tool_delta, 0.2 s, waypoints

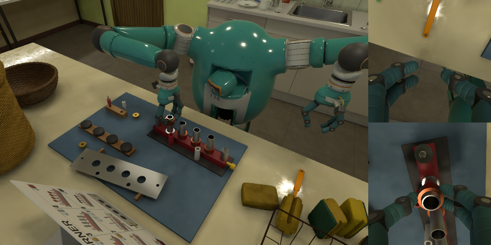R -41 572 648, 0 100 -1, 67 0 74, 28, tips 0 -23 145, 12 22 146, -12 23 146. L 438 493 541, 0 100 0, -96 0 28, 32, tips 0 25 145, 12 -24 147, -12 -24 147. Base. Camera 683, 2 67 74, 100 -2 0

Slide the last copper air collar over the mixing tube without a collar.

R500500522500500500485t500512496i500490497m500491498 L500500500500500500501t500500500i500500500m500500500 B500500500
